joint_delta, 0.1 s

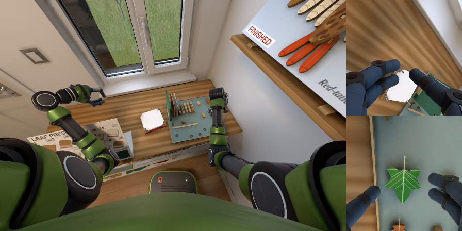R joints 4 17 93 -35 -91 -121, 587 -318 858, 0 1 -100, -35 94 1, 66, tips 0 -42 145, 12 41 147, -12 41 146. L joints 44 19 119 68 -97 132, 533 419 1075, 46 -23 -86, 66 -56 50, 12, tips 0 15 145, 12 -14 146, -12 -14 146. Torso joints 607. Base. Head 1 59. Camera 102 1 1598, 52 0 -85, 1 -100 0

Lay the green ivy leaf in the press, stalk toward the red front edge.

R500499497499502504501t500500500i500500500m500500500 L500500500500500500501t500499500i500500500m500500500 B500500500
